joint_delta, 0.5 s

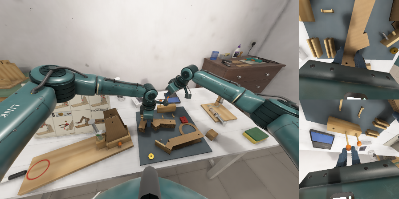R joints 77 31 -72 77 76 -69 2, 627 -114 149, 37 32 -87, -66 75 0, 14. L joints 97 9 -114 81 99 -68 -24, 485 3 63, 3 0 -100, -100 6 -3, 31. Torso joints 323. Base. Head 0 38. Camera 115 0 514, 79 0 -62, 0 -100 0

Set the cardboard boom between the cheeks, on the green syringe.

R533525498571469493482486 L668521466646346473611469 T501
